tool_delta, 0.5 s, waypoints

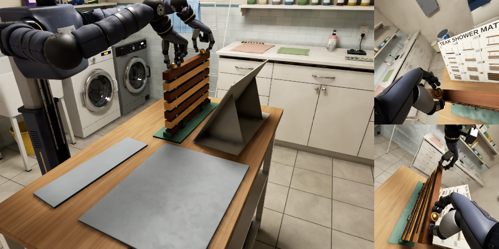R -55 253 995, 0 100 -1, 61 1 79, 35, tips 15 22 124, 24 71 126, 6 71 126, -10 40 66, -22 39 60. L 69 252 1246, 0 100 -1, -99 0 -10, 35, tips 15 -22 124, 23 -71 125, 6 -71 125, -10 -40 66, -22 -39 59. Base. Camera 550, -1 46 89, 100 1 0

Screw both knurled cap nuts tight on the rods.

R499501503499500427500t500499500i500499500m500500500r500500500l500500500 L500499503500499425501t500500500m500500500r500500500l500500500 B500500500
